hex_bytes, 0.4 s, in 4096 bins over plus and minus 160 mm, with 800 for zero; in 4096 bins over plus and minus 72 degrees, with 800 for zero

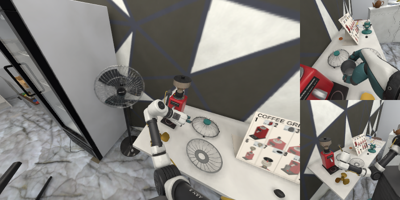R 211 464 446, 40 71 58, 82 0 -57, 48, tips 15 13 124, 24 75 125, 6 77 125, -10 43 56, -22 42 51. Base. Camera 641, 1 60 80, 100 -1 0

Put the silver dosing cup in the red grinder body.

7F97FB7E9800800800A617EF7F48088008008008027F77F3800800800800800800726A3C873
